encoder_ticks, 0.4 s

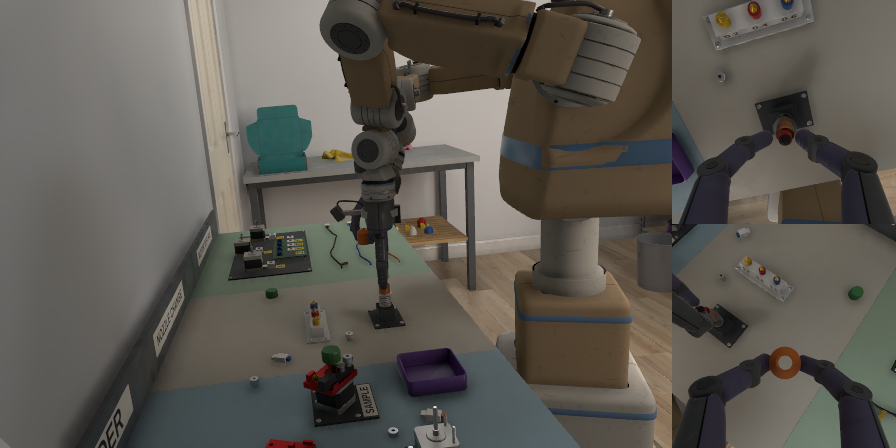R joints 89 18 -97 112 -59 -22 -146, 387 -19 124, 28 41 -87, 81 -58 -1, 21, tips 0 -19 144, 0 19 145. L joints 112 1 -129 109 -48 8 -69, 331 111 82, 0 0 -100, 14 -99 0, 22, tips 0 19 146, 0 -19 147. Torso joints 497. Base. Camera 153 1025 426, 26 -93 -25, -96 -25 -8
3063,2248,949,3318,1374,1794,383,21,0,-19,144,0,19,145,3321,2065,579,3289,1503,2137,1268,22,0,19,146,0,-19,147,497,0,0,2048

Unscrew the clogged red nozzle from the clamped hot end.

3063,2248,949,3318,1373,1794,383,7,0,15,125,0,-32,106,3328,2062,570,3291,1515,2140,703,15,0,15,146,0,-14,147,497,0,0,2048
